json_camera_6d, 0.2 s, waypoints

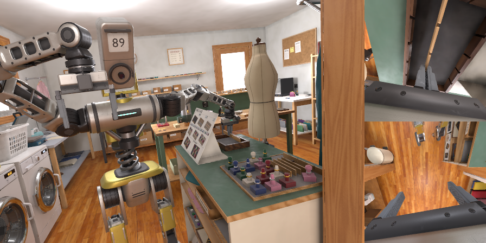R -241 -6 567, 12 98 17, 90 -19 41, 110. L 333 84 1486, 9 94 33, -97 16 -20, 3. Base. Camera 447, -12 -98 -17
{"right": {"position": [-0.241, -0.006, 0.567], "rotation": [-0.428, -0.104, 0.898, 0.895, -0.185, 0.405], "gripper": 0.110}, "left": {"position": [0.333, 0.084, 1.486], "rotation": [0.244, 0.301, -0.922, -0.966, 0.162, -0.203], "gripper": 0.003}, "base": [0.000, 0.000, 0.000]}

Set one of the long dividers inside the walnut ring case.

{"right": {"position": [-0.240, -0.006, 0.567], "rotation": [-0.428, -0.104, 0.898, 0.895, -0.185, 0.405], "gripper": 0.110}, "left": {"position": [0.334, 0.089, 1.485], "rotation": [0.244, 0.302, -0.922, -0.966, 0.162, -0.202], "gripper": 0.000}, "base": [0.001, 0.000, 0.000]}
